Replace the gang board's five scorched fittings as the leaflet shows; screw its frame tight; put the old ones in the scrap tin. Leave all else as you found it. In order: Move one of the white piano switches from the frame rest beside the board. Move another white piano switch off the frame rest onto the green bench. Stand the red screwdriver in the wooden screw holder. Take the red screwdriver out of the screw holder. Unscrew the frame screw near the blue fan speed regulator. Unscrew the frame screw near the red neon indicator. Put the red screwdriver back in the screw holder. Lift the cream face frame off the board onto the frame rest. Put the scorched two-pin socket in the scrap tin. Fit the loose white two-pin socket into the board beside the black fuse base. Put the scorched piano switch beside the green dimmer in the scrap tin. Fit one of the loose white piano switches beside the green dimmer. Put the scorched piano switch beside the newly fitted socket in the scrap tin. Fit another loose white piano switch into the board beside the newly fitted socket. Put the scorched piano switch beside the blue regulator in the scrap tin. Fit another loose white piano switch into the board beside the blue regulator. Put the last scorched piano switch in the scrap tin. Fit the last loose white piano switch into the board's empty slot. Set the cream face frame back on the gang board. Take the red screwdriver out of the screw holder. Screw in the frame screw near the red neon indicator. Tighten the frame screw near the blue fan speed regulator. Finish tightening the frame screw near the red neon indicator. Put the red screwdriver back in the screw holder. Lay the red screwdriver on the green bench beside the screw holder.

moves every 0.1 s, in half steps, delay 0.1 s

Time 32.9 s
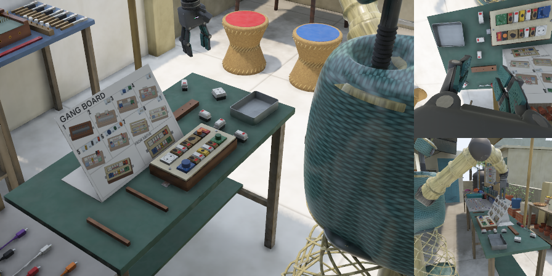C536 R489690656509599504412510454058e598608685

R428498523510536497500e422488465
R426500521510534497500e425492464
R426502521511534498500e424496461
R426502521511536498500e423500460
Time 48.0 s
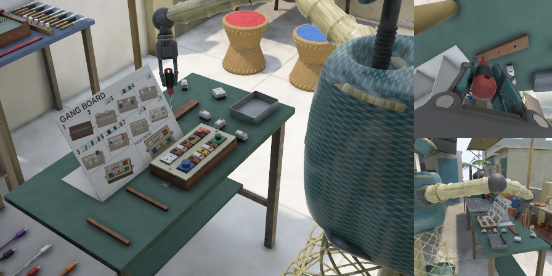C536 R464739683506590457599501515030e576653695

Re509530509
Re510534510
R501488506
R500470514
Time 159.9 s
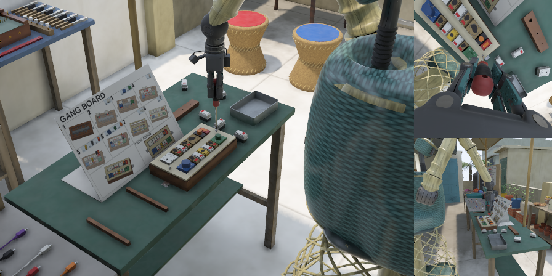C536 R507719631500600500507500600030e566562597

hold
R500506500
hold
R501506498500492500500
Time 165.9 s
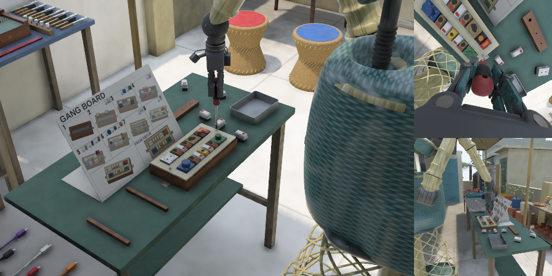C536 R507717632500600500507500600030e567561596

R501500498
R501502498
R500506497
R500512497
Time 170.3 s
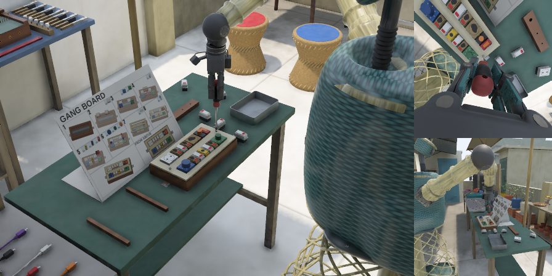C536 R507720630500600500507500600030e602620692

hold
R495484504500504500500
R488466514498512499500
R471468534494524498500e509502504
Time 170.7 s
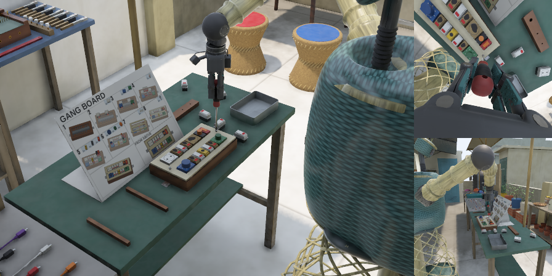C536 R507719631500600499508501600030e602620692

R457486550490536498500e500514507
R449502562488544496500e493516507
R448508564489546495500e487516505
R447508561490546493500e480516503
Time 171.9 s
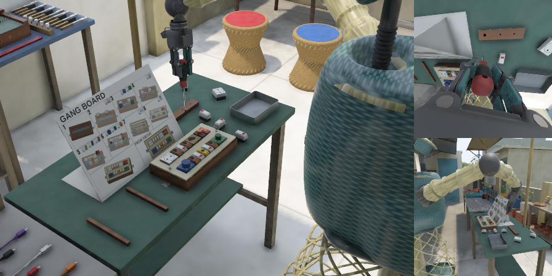C536 R476719668504596474586510550030e589628692

R450514558492542484500
R458516546494534488500
R470518533496524492500
R485526518498514496500
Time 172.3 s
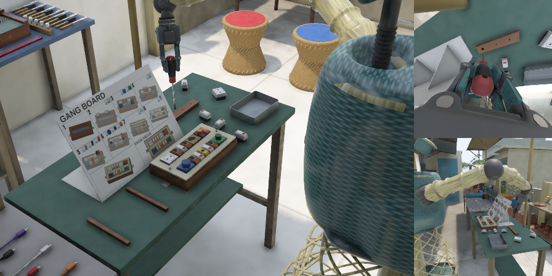C536 R466723681505594465598503521030e578634691

R494532508500506497500
R499522502
R498506499
hold
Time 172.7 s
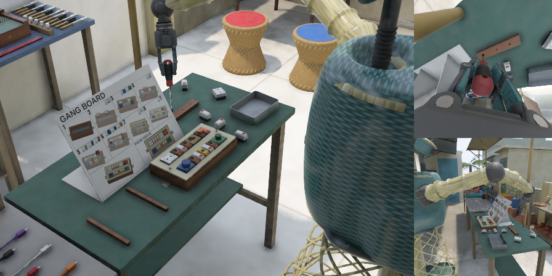C536 R464728684505593464599500515030e574637690

hold
R503506492500502500500
R502516490
R503520492497500500500
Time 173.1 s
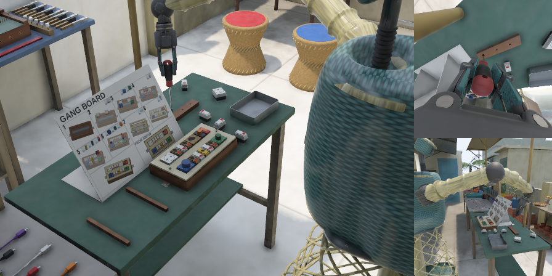C536 R464729683505593464599500514030e574637690

R501520496
R500520500496500499500
R499520502493500500500
R498520506491500499500
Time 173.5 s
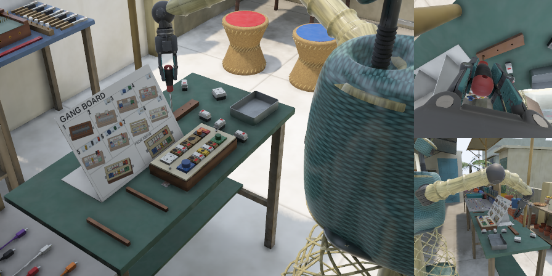C536 R464733683505592462599501514030e574640691

R499516509490500498500
R500508507493500500500
hold
hold
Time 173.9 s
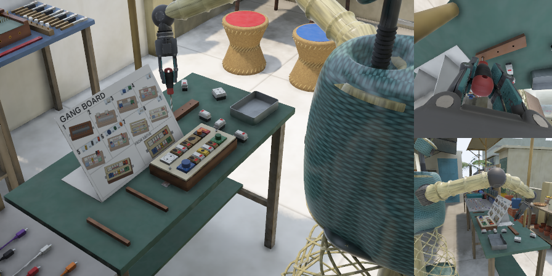C536 R464737684506590456599500514030e572644692

hold
R498498499500500500525
hold
hold
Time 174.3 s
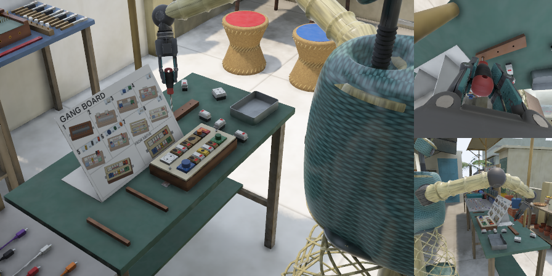C536 R464737684506590456599501515033e572644692

hold
hold
hold
R498476510
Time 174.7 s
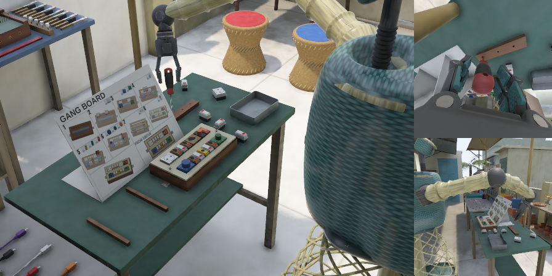C536 R464737684506590456599501514056e572644692

R497450522e506490499
R497436525
R499438522501502498486
R499434512503504500500
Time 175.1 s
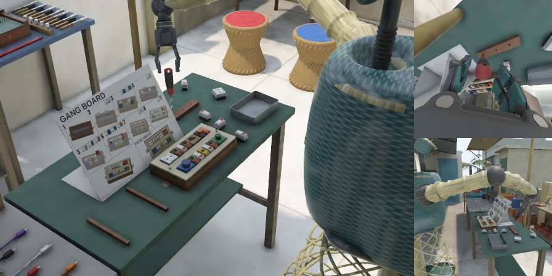C536 R463727689505590456599501514056e573642691

R506434495506506502500
R517438473509508501500
R522444455512512501500
R525458440514514500500e548448497
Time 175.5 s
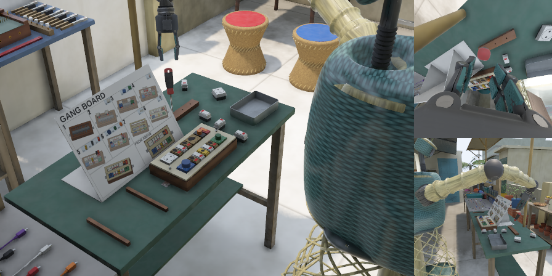C536 R466713686503592460600501509042e578633690

R528474429516516502500
R533494418517520504500
R536508410518522505500
R538518407518520505500
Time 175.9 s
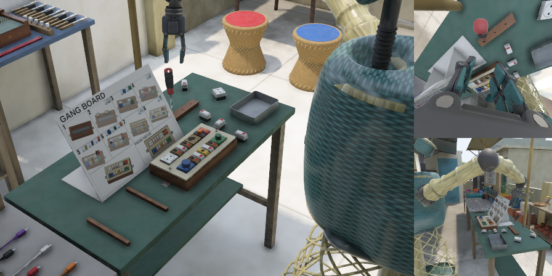C536 R472709670495596472600503495042e589622689

R536524408515520506500
R536530410515522506500e510448473
R537534413515522506500e498446464
R535538412514520508500e485438452
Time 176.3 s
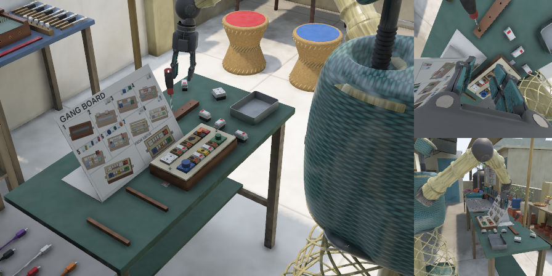C536 R480715651487598486597510480042e593609684

R535538412514520508500e472430439
R535538412515522510500e458422421
R535538412515522510500e445422408
R536538415513520509500e443442418
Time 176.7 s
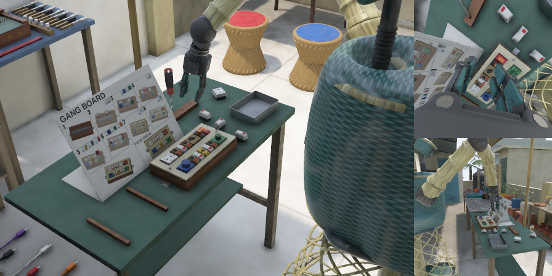C536 R487724632479598500592520466042e587594670

R533538418512520511500e436454413
R533538423511520512500e429456403
R533534423509520511500e433480426
R531534421511520512500e432506454
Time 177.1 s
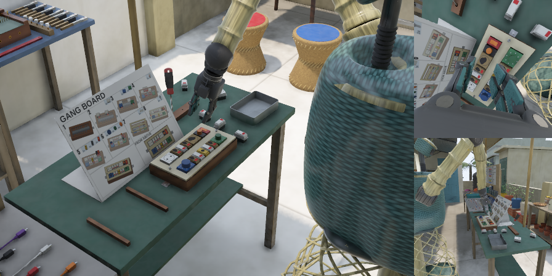C536 R495732614472595513584531456042e573582650

R531540421511520512500e422526465
R528542429508516513500
R523540440506514512500
R516540460504510508500
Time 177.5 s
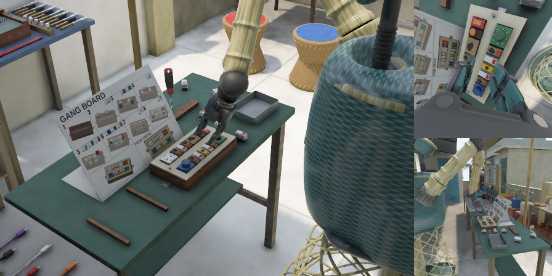C536 R501741598466591524575542448042e557586641

R508546481
R502536494
R500516500
hold
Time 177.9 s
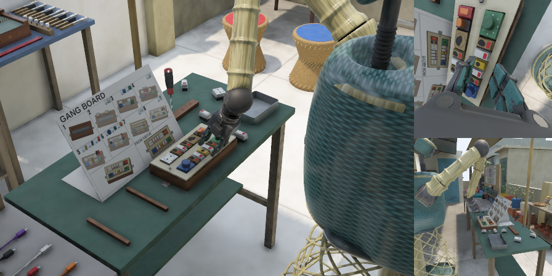C536 R503749594465590526572544446042e545595639

hold
hold
hold
hold
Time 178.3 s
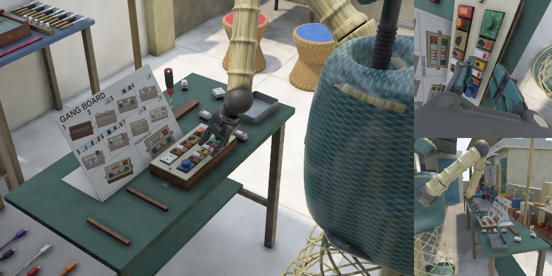C536 R503749594465590526572544446042e545595639

R499500502
R499500502
hold
hold
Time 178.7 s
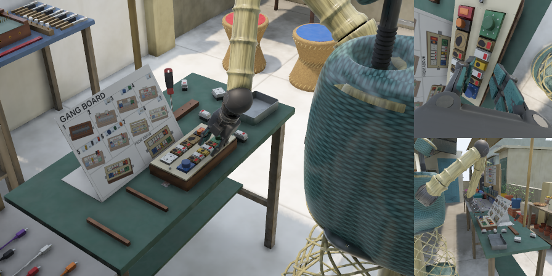C536 R502749594465590526572544446042e545595639

R498514499
R496530499
R493534500
R494528501
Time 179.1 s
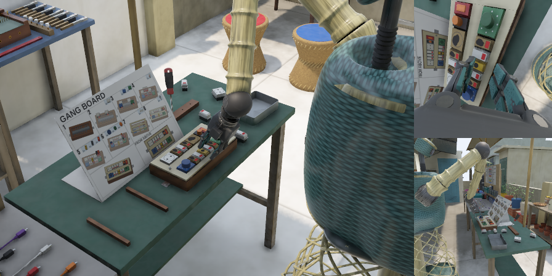C536 R502753594465590526572544446042e542598640

R497522500
R499516502
R496508502
R493502503
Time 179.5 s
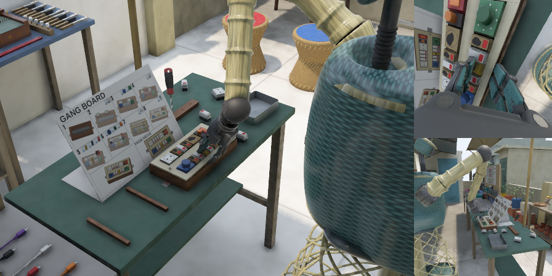C536 R501757595465590526572544446042e539603641

R493500503
hold
hold
R496496502
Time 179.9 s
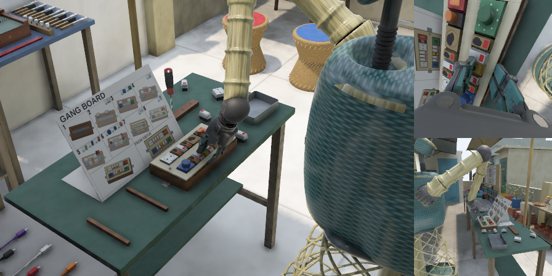C536 R501757595465590526572543446042e539603640

R496490502
R496486502
R496486502
R496486502
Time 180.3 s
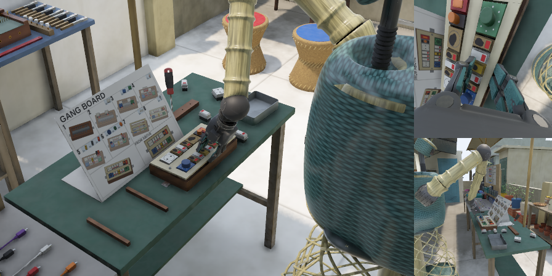C536 R501755595465590526572543446042e540601640

R496484502
R496484502
R496486502
hold
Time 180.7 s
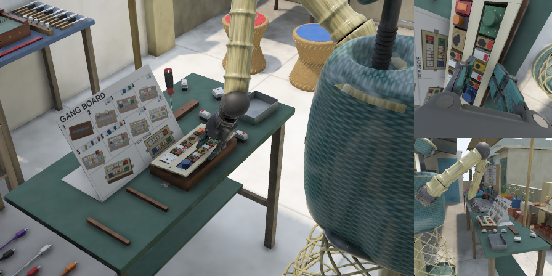C536 R501752595465590526572543446042e542598640

hold
hold
R496498502502500501493
hold
hold
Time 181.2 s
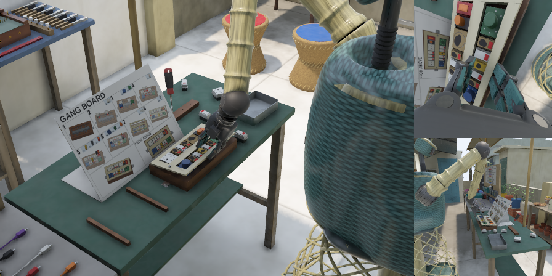C536 R501752595465590526572543446041e543597639

hold
R494502505498500496495
R494504505490500486500
R491504509486500478496
